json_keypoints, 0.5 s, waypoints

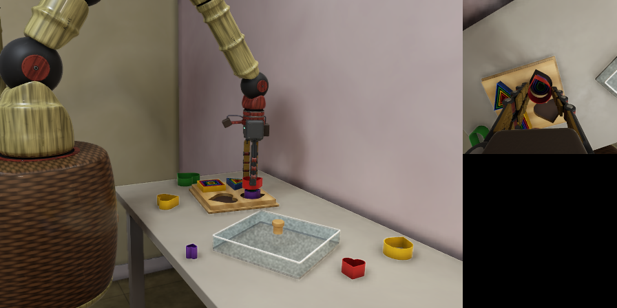R 636 15 84, 0 0 -100, -44 -90 0, 52. Base. Camera -90 -1054 446, 51 83 -22, 86 -52 2
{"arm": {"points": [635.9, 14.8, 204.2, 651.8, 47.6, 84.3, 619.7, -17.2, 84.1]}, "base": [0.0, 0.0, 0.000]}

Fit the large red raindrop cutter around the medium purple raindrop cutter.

{"arm": {"points": [635.4, 12.5, 203.4, 651.0, 44.9, 83.5, 619.5, -18.9, 83.4]}, "base": [-0.1, -0.2, 0.000]}
